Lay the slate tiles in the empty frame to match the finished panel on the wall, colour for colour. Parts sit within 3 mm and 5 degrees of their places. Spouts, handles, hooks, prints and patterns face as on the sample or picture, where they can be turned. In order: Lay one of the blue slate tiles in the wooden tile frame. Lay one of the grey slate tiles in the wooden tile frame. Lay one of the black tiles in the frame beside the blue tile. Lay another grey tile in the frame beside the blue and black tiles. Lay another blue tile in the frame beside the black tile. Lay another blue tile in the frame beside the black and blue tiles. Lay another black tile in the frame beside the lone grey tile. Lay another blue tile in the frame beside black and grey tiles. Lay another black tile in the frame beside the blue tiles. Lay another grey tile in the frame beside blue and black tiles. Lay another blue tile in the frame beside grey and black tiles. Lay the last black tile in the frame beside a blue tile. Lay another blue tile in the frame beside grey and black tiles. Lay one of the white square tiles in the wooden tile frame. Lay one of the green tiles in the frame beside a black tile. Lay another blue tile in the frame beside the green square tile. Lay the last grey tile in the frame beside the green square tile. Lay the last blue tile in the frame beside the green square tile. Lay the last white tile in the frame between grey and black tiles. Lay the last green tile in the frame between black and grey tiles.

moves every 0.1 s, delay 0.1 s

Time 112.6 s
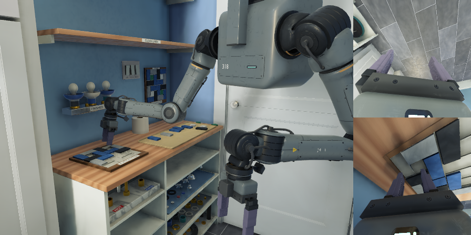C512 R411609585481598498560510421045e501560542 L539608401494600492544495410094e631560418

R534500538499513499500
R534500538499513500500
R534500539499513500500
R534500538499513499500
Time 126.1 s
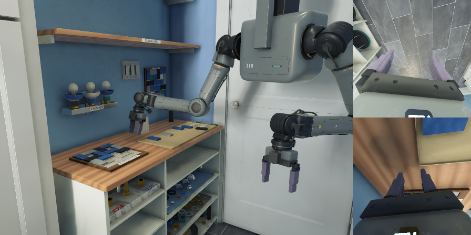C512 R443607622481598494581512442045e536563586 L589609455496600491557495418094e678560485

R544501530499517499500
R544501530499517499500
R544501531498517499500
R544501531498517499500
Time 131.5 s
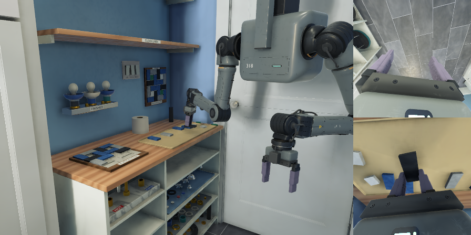C512 R519607672487599507457501410036e560569586 L589608455496600491557495418094e678560485

R461500466499501501500
R461500465
R462500464500501500500
R463500463500501500500
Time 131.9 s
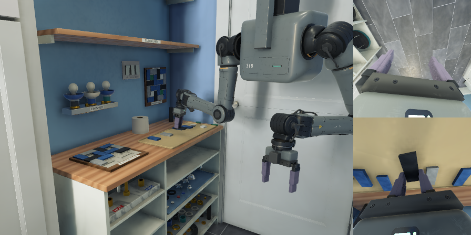C512 R501607657487599507455500410036e564569584 L589608455496600491557495418094e678560485

R464500463
R464499462
R464499461500501501500
R465499461
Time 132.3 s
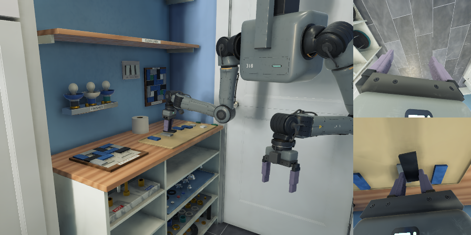C512 R483607638487599507454501411036e565569588 L589608455496600491557495418094e678560485

R467500460499501500500
R468500459499501500500
R468499459
R469499458500501500500
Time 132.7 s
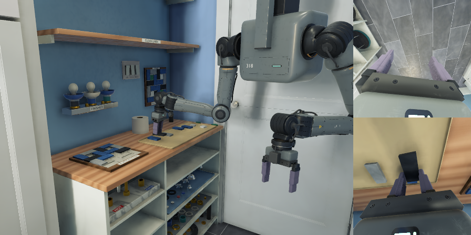C512 R469607620487599507453501412036e560569592 L589609455496600491557495418094e678560485

R469499457
R470499457
R472500456499501501500
R473500455
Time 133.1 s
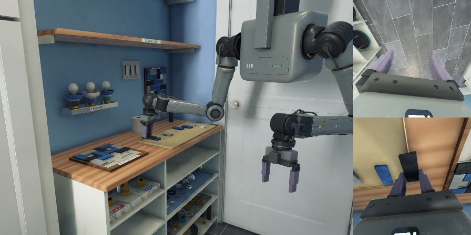C512 R457607604488599508452501412036e552567593 L589609455496600491557495418094e678560485

R473499455
R474499455500501500500
R475499454
R476499453
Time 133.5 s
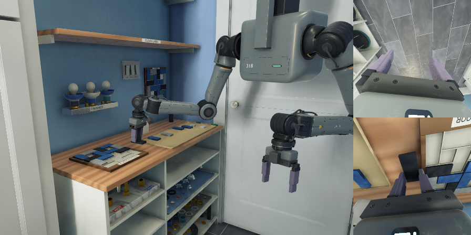C512 R443607582487599508450501413036e537563588 L589609455496599491557495418094e678560485

R477500452499501500500
R478500452
R479500453
R481501457500501501500
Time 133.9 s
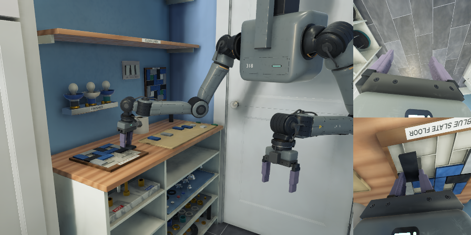C512 R433607561488599508449500414036e525558578 L589609455496599491557495418094e678560485

R485502462
R490503471
R493504480
R496506491
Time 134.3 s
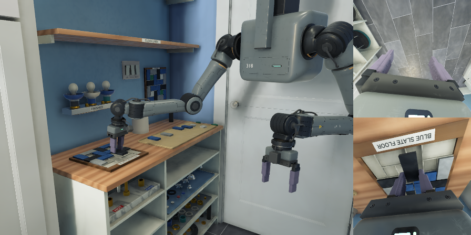C512 R427608546487599508448500415036e518552569 L589608455496599491557495418094e678560485

R499507498
hold
R501502500
hold
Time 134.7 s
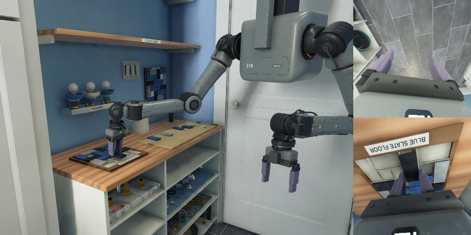C512 R427611544487599508448500415036e518552568 L589609455496600491557495418094e678560485

hold
R500502500500501500500
R500504501
R500505500
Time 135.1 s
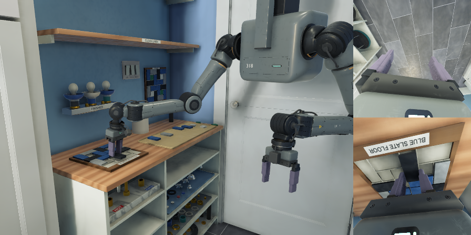C512 R427612544487599508447500415036e518552568 L589609455496600491557495418094e678560485

R500506500
R500507500
R500506500
R500504500
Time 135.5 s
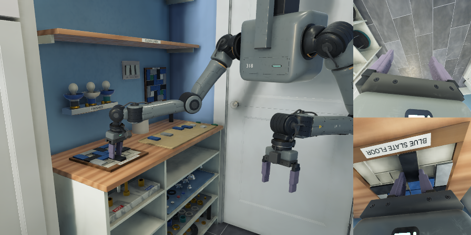C512 R427614544487599508447500415036e518552568 L589608455496600491557495418094e678560485

hold
hold
R500500500500500500510
R500500500500500500509
hold
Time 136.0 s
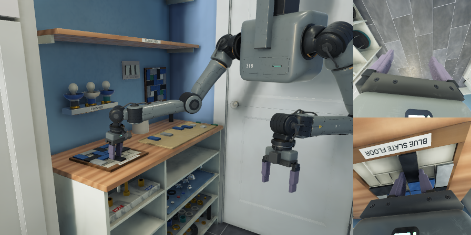C512 R427615544487599508447500415037e518552567 L589609455496600491557495418094e678560485

hold
hold
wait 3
R500494500
R501489501
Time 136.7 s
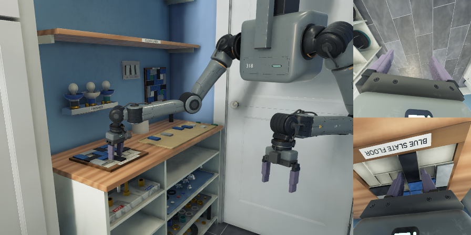C512 R427615544487599508447500415045e518552568 L589609455496600491557495418094e678560485

R504489507
R508492514500501500500
R515494524
R521495533500501499500
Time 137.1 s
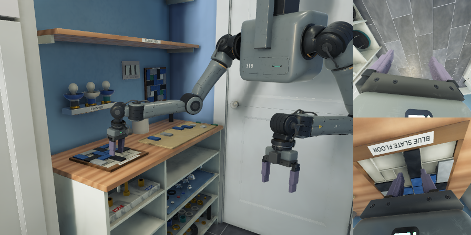C512 R429610548487599508447500415045e522556573 L589608455496600491557495418094e678560485

R525497541
R527499544500501500500
R528500545
R529500546500501500500
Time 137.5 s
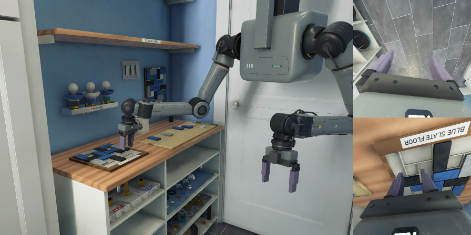C512 R439609564487599508446500416045e532562582 L589608455496600491557495418094e678560485

R529500546
R529501546501502499500
R528501545
R528500545500501500500
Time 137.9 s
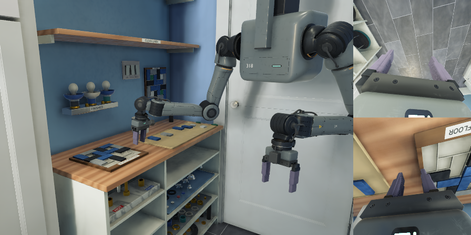C512 R453609587488599509444500417045e550567593 L589609455496600491557495418094e678560485

R528500545500501500500
R529501546
R528500546500501499500
R528500546500502499500
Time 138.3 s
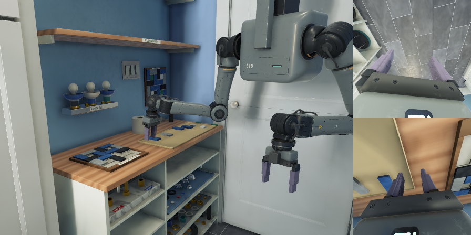C512 R466609607488599508443500418045e562568594 L589609455496600491557495418094e678560485

R528500545
R528501545501501500500e515501496
R528501546e511501495
R529500546500501500500e506500493
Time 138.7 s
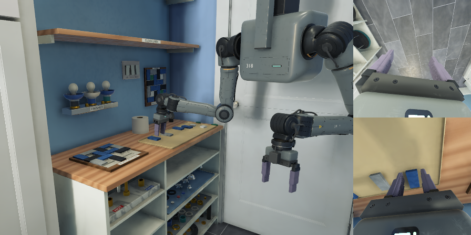C512 R479609627488599509442500419045e568569591 L589609455496600491557495418094e678560485

R528500545500502500500e502500493
R528500545
R528500546
R528500546501501500500
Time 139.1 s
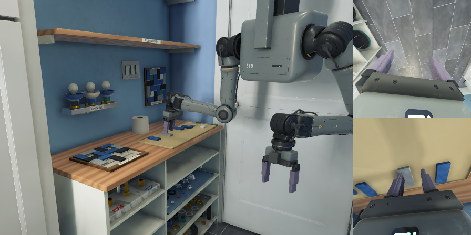C512 R492609647488599508440499420045e567569588 L589609455496600491557495418094e678560485

R528500546
R528500545500501499500
R528500545500502499500
R528499546
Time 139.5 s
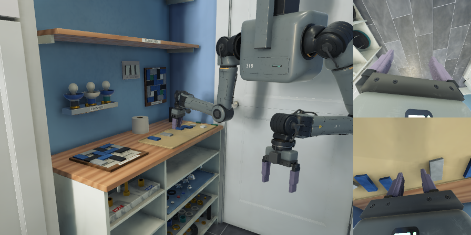C512 R504609667488599508439500421045e561569591 L589608455496600491557495418094e678560485

R529499546501501500500
R528500545501501500500
R525500541
R522500536500501500500
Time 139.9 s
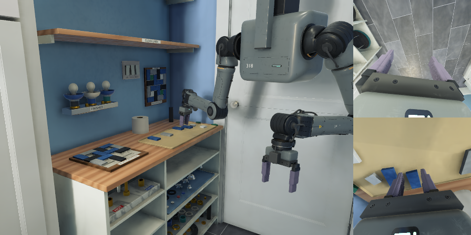C512 R516609685488599509438500422045e557567598 L589608455496600491557495418094e678560485

R517501528
R511502518501501499500
R506504508
R502506502
